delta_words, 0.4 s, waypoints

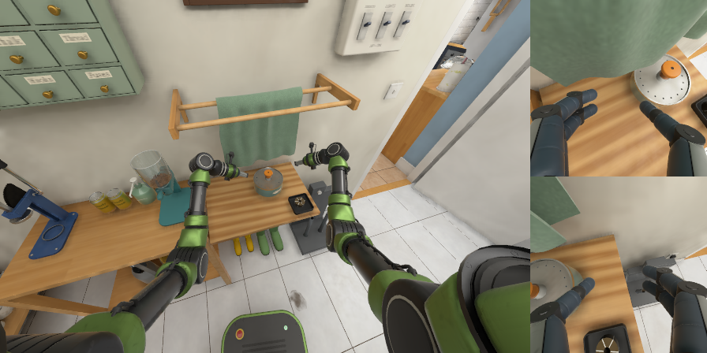R 215 657 699, -8 79 61, 99 0 14, 65, tips 0 -42 145, 12 41 147, -12 41 146. L -136 636 604, 17 79 60, 96 0 -27, 58, tips 0 38 146, 12 -37 146, -12 -37 147. Camera 823, 0 74 68, 100 0 0

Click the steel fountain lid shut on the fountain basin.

done
